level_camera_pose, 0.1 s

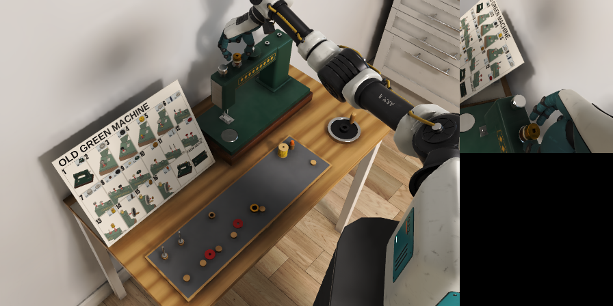R 24 929 1071, 0 100 0, -100 0 8, 31, tips 15 23 124, 24 70 125, 6 70 125, -10 40 66, -22 39 59. Base. Camera 1222, 0 80 61, 100 0 0
R506732518500600500400500508031t500500500i500500500m500500500r500500500l500500500 B500500500

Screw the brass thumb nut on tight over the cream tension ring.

R506732518500600500400500509029t500502500i500498500m500498500
